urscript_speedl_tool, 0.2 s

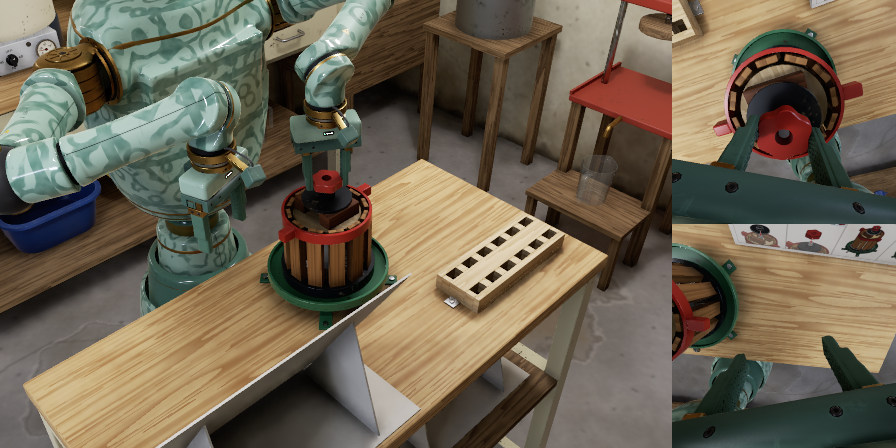R -179 668 848, 0 100 0, -46 0 -89, 80. L -21 686 1004, 0 100 0, -98 0 -22, 51. Base. Camera 921, 0 61 79, 100 1 0

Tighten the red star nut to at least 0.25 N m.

speedl(in_tool([0.000, 0.000, 0.000, 0.00, 0.00, 0.00]), a=5) # right
rq_move(71) # right
speedl(in_tool([0.000, 0.000, 0.000, -0.04, -0.02, 2.02]), a=5) # left
rq_move(159) # left
set_base([0.000, 0.000, 0.00])
